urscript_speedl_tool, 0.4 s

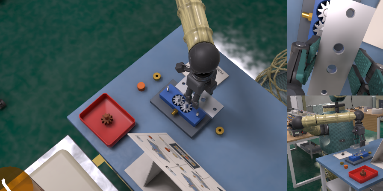R 130 1236 612, 2 100 0, 71 -1 70, 56. Camera 1360, -4 89 44, 100 4 0

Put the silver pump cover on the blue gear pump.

speedl(in_tool([0.088, -0.072, 0.036, 0.00, 0.00, 0.00]), a=5)
rq_move(160)
